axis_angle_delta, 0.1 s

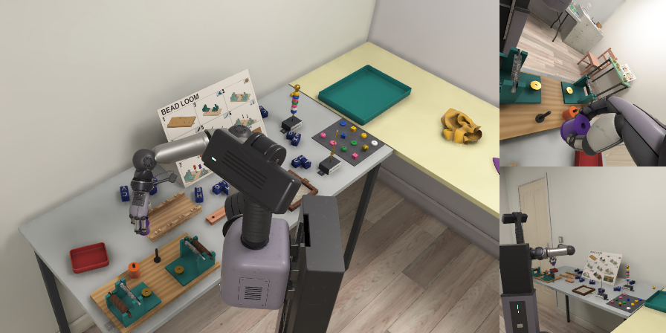R 369 -221 944, 1 0 -100, 9 100 0, 23, tips 13 21 104, 20 56 105, 5 56 105, -8 36 47. Base. Camera 105 845 2210, -2 -73 -68, -100 -3 7

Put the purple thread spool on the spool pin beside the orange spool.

position: -3.8 2.4 -1.0; rotation: 0.04 0.05 1.00 11.5; gripper: 0.8; thumb: 0.1 1.1 -0.2; index: -0.1 -0.7 -0.2; middle: 0.0 -0.6 -0.2; ring: 0.0 0.0 0.0
base: 0.0 0.0 0.0
